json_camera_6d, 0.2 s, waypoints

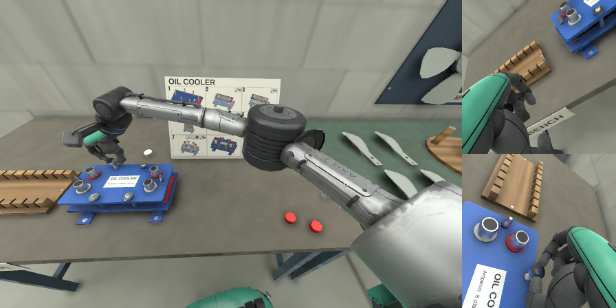R -356 24 467, -4 73 69, -97 -18 14, 8, tips 18 31 107, 18 62 108, 7 45 63, -10 43 57, -22 42 51. L -524 201 226, -3 72 69, 9 69 -72, 28, tips 16 -17 107, 16 -76 107, 7 -44 74, -10 -40 66, -22 -39 60. Base. Head -15 36. Camera 1297, 3 -73 -68
{"right": {"position": [-0.356, 0.024, 0.467], "rotation": [-0.223, 0.663, -0.714, -0.974, -0.179, 0.139], "gripper": 0.008, "thumb": [0.018, 0.031, 0.107], "index": [0.018, 0.062, 0.108], "middle": [0.007, 0.045, 0.063], "ring": [-0.010, 0.043, 0.057], "little": [-0.022, 0.042, 0.051]}, "left": {"position": [-0.524, 0.201, 0.226], "rotation": [0.995, -0.045, 0.087, 0.094, 0.689, -0.719], "gripper": 0.028, "thumb": [0.016, -0.017, 0.107], "index": [0.016, -0.076, 0.107], "middle": [0.007, -0.044, 0.074], "ring": [-0.010, -0.040, 0.066], "little": [-0.022, -0.039, 0.060]}, "base": [0.000, 0.000, 0.000], "head": [-0.263, 0.629]}

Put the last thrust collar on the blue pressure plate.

{"right": {"position": [-0.356, 0.024, 0.467], "rotation": [-0.217, 0.665, -0.715, -0.975, -0.175, 0.134], "gripper": 0.000, "thumb": [0.018, 0.033, 0.106], "index": [0.018, 0.058, 0.106], "middle": [0.007, 0.045, 0.063], "ring": [-0.010, 0.042, 0.057], "little": [-0.021, 0.041, 0.052]}, "left": {"position": [-0.523, 0.200, 0.225], "rotation": [0.996, -0.038, 0.085, 0.088, 0.684, -0.724], "gripper": 0.028, "thumb": [0.016, -0.019, 0.106], "index": [0.016, -0.076, 0.107], "middle": [0.007, -0.044, 0.074], "ring": [-0.010, -0.040, 0.066], "little": [-0.022, -0.039, 0.060]}, "base": [0.000, 0.000, 0.000], "head": [-0.263, 0.629]}
